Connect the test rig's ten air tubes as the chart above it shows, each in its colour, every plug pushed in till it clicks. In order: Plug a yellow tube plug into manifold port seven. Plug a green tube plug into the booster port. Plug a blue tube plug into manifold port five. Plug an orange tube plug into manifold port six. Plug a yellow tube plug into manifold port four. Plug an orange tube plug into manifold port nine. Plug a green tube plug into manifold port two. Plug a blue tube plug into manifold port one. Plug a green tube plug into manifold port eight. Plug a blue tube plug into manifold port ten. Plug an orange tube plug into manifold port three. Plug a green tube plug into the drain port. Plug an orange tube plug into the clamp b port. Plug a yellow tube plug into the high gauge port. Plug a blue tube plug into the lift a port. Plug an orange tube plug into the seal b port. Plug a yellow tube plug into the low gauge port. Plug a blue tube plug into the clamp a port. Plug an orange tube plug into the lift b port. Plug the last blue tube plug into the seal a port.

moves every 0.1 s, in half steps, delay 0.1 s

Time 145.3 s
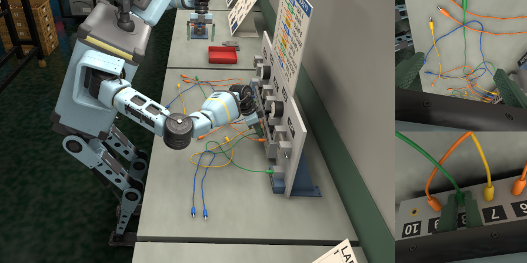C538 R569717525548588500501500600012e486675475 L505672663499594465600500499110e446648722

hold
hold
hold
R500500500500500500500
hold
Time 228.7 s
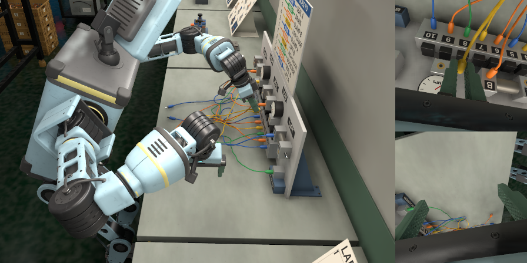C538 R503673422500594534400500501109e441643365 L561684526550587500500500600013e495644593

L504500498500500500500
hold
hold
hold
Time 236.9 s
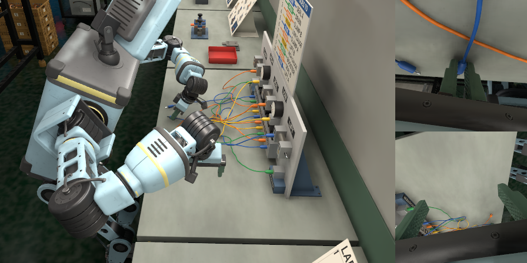C538 R503673422500594534400500501109e441643365 L476726570452587513474500404013e470670632

L524438520500468500500e476462526
L536442533502450500500
L549448545502432502500
L560454554500418502500
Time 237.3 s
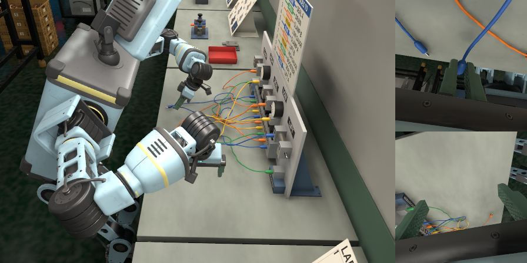C538 R503673422500594534400500501109e441643365 L481714575451587501499500400013e464663638

L568458559500410500500
L573462561502406500500
L575462565502404500500e452480524
L577460567502404500500e455482519
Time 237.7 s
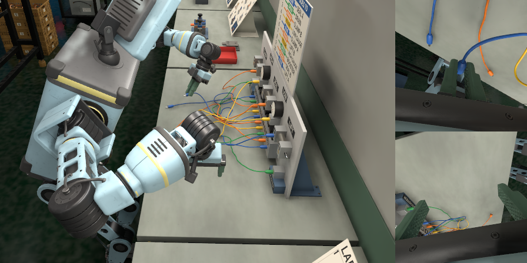C538 R503673422500594534400500501109e441643365 L495704588460586470561500421013e452659645

L579460567502406498500e457484517
L579464569502406498500
L579462573500404500500
L582460574500404500500
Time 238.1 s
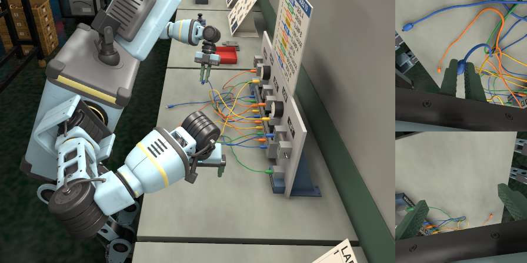C538 R503673422500594534400500501109e441643365 L512696603490587451598500481013e443656649

L580462577502404500500
L578462579502404500500
L578462581502404500500
L578466579502408500500
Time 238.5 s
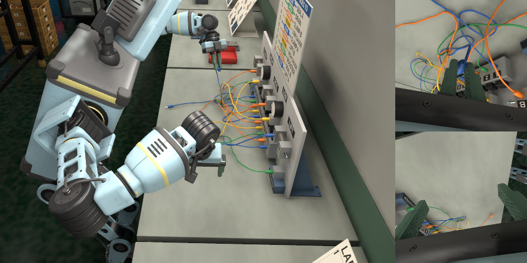C538 R503673422500594534400500501109e441643365 L529687620525587457586501552013e440654650

L578472575502414500500e526482492
L577484567502426498500e541486485
L576496559504438498500e551492480
L574512549502450500500e556494476
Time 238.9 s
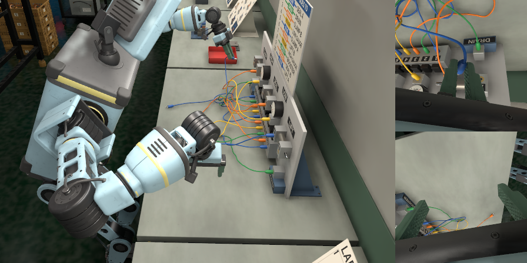C538 R503673422500594534400500501109e441643365 L546681636546586480537501593013e445652648

L569518539502460500500e558492474
L556516530502472500500e550496474
L542510521502480500500e538502477
L523506510502488500500e523500486
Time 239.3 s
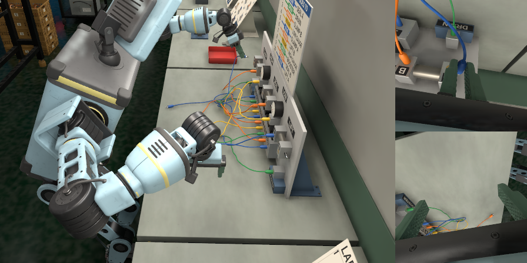C538 R503673422500594534400500501109e441644365 L560683646550587496507501600013e457651643

L510508503
L504502502502498500500
hold
hold
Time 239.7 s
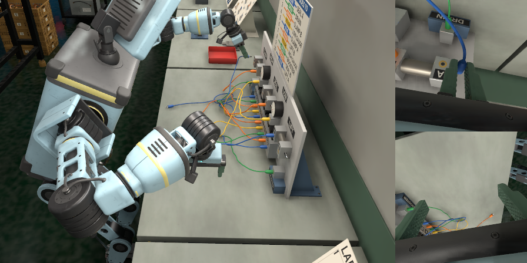C538 R503673422500594534400500501109e441643365 L563684647550587500500500600013e460651641

hold
hold
hold
L499506492
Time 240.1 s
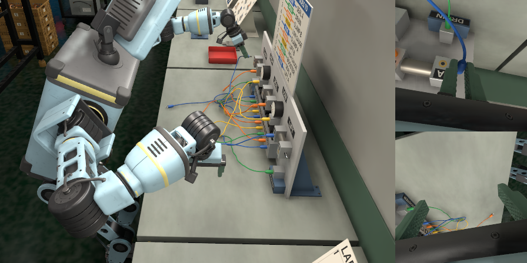C538 R503673422500594534400500501109e441643365 L563684647550587500500500600013e460651641

L499510484
L498516478500500498500
L500518474
L500516476498500498500
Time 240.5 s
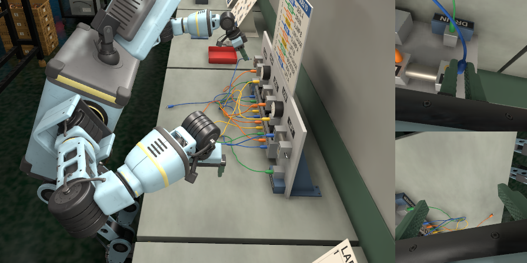C538 R503673422500594534400500501109e441643365 L563687644551586500500500600013e459652641

L503512480
L503508488500500498500
L505504492
L508502497
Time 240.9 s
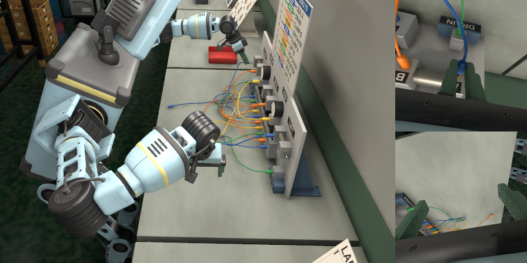C538 R503673422500594534400500501109e441643365 L564689640552585500500500600013e459653641

L512502499
L514500499
L514500499
L516500499
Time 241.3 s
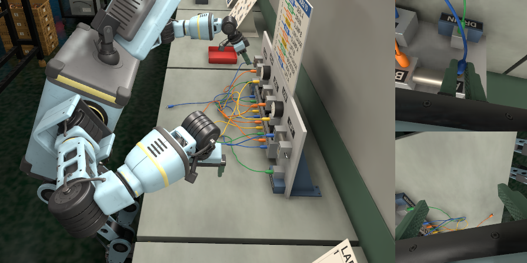C538 R503673422500594534400500501109e441643365 L566689640552586500500500600013e461653640

L518500499
L520500499
L520500499
L520500499
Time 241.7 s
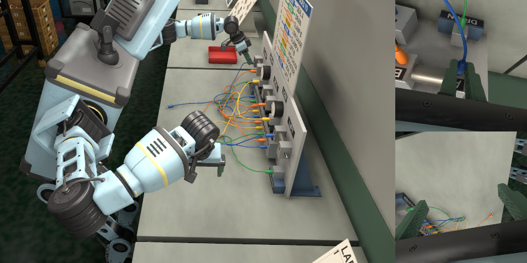C538 R503673422500594534400500501109e441643365 L568689640551586499500501600013e464653638

L514500499
L504500500
L496500500
L494500498
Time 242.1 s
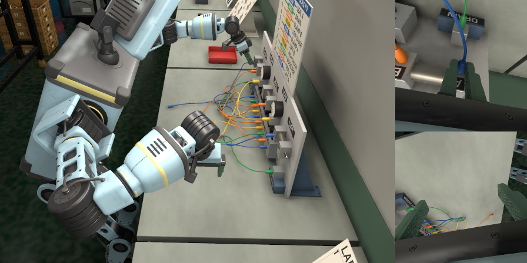C538 R503673422500594534400500501109e441643365 L569689640551586500500500600013e465653637

L496500498
hold
hold
L500500500500500500500
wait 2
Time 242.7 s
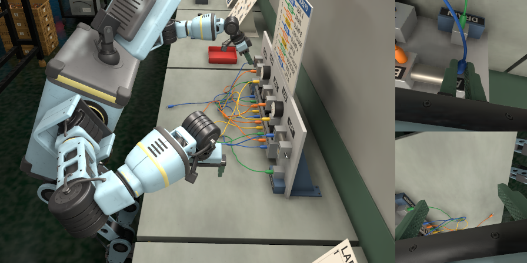C538 R503673422500594534400500501109e441643365 L569689640552585500500500600013e464653638

hold
L498500500500500500516
hold
hold
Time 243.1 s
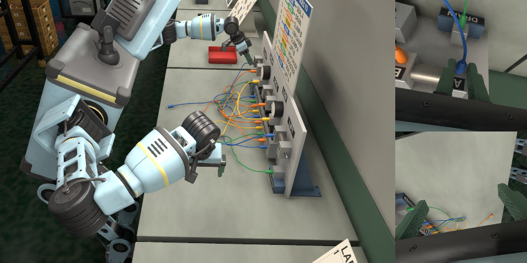C538 R503673422500594534400500501109e441643365 L569690640552585500500500600027e464653638

hold
L500498500
L490492499500502502500
L476482498
L455470489500512500500
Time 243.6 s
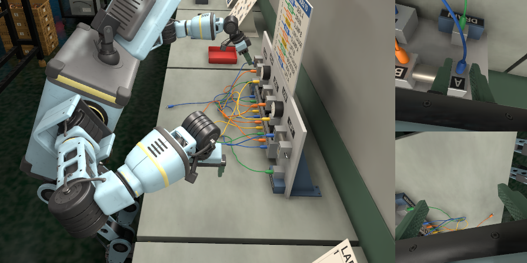C538 R503673422500594534400500501109e441643365 L567688639552586499501500600029e463653639

L434462477500526500500
L413462462500542500500
L400470449498556502500
L397486439498564502500
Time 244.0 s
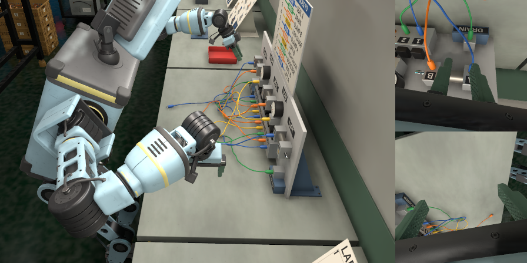C538 R503673422500594534400500501109e441643365 L552681633551585488524499597029e452652645

L401500431498566502500
L404518423500568502500
L410532418500568502503
L414542416498568502500
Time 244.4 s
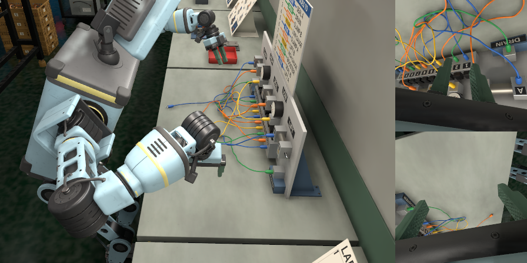C538 R503673422500594534400500501109e441643365 L531682618538586466567499574029e438654651

L416546416498566502500
L414548416498566502500
L414550416498568500500
L414550418500568500500
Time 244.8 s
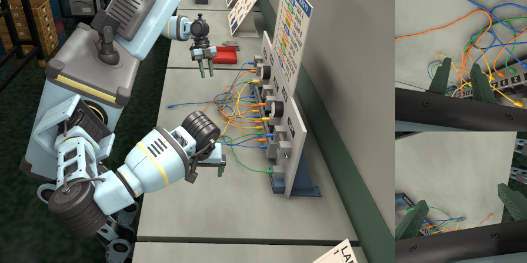C538 R503673422500594534400500501109e441643365 L512692600517586453594500533032e432655652

L414548418500566502500
L414548418498566502500e518504499
L414548422498566500500e526504494
L419542428500562500500e535508491
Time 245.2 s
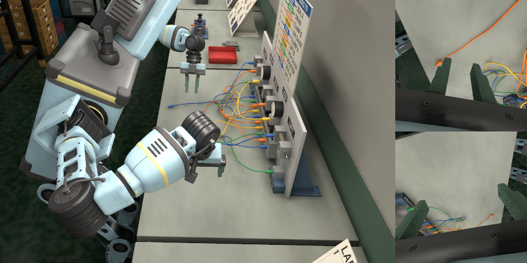C538 R503673422500594534400500501109e441643365 L494703582492586450599500483032e433657652

L427540437500556500500
L444530452500542500500
L464520469500528500500
L481510485500514502500
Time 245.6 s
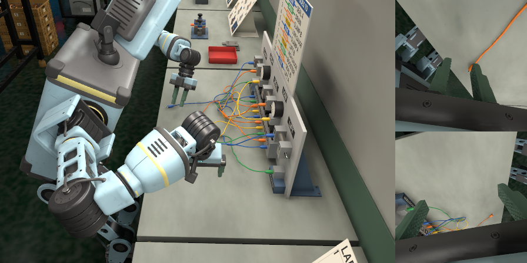C538 R503673422500594534400500501109e441643365 L480711569475587457586500449032e441659650

hold
hold
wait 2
L502500498
hold
